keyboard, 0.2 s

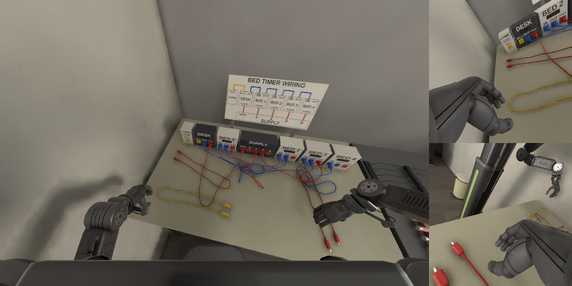R 432 629 115, 3 99 -13, -98 1 -19, 26, tips 13 20 104, 18 58 105, 3 59 105, -10 59 102, -23 60 92. L -262 582 195, 14 99 3, 17 0 -99, 28, tips 13 -19 104, 17 -60 105, 3 -59 105, -11 -60 102, -23 -62 91. Base. Head 0 50. Camera 703, 0 77 64, 100 0 0

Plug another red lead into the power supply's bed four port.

R> w1 L> w1 x1 B 28 12 -5.8
